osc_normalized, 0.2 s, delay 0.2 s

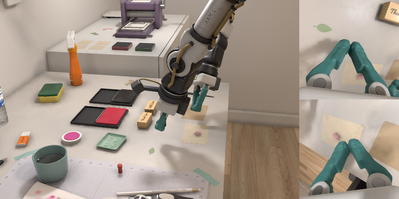R 478 19 52, 17 54 -82, 45 -79 -42, 0. L 554 139 57, 31 -13 -94, -5 -99 12, 0. Camera 400 852 476, 22 -87 -43, -97 -23 -3

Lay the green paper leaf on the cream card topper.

[0.002, 0.017, -0.045, 0.000, 0.000, 0.000, 1.00, 0.039, 0.039, -0.077, -0.039, -0.007, -0.065, 1.00]
